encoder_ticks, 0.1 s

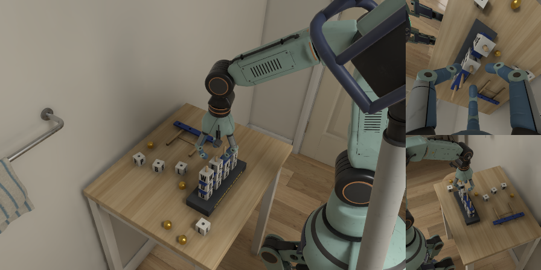R joints -7 -5 116 -1 57 15, 354 45 181, 1 1 -100, 99 -13 1, 50, tips 0 -33 147, 29 16 147, -28 16 147. Torso joints 152. Base. Camera 101 727 880, 30 -69 -66, -91 -42 3
1966,1991,3370,2033,2694,2222,50,0,-33,147,29,16,147,-28,16,147,152,0,0,2048

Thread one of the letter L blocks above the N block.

1985,2032,3292,2038,2730,2186,50,0,-33,147,29,17,146,-29,16,146,152,0,0,2048
